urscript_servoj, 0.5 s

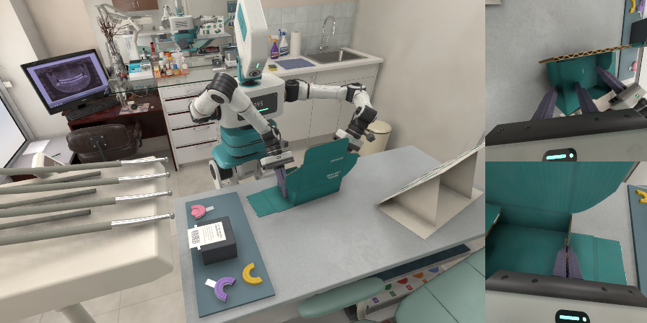R joints 127 -1 -133 122 63 -59 135, 457 -37 20, 64 -4 -77, -6 -100 0, 3. L joints 88 57 -84 99 -65 75 -143, 462 166 76, -3 -53 -85, -5 -84 53, 46. Torso joints 300. Base. Camera 1100 -512 742, -75 33 -58, 43 90 -4
servoj([2.2166, -0.0245, -2.3128, 2.1380, 1.0995, -1.0239, 2.3631]) # right
rq_move(250) # right
servoj([1.5308, 0.9902, -1.4574, 1.7283, -1.1339, 1.3019, -2.5039]) # left
rq_move(164) # left
set_torso([0.300])
set_base([0.000, 0.000, 0.0000])

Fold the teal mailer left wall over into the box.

servoj([2.1879, -0.0455, -2.3310, 2.1366, 1.0650, -1.0335, 2.4007]) # right
rq_move(255) # right
servoj([1.6696, 0.7423, -1.5821, 1.7457, -1.3977, 1.4999, -2.2006]) # left
rq_move(165) # left
set_torso([0.299])
set_base([0.000, 0.000, 0.0001])
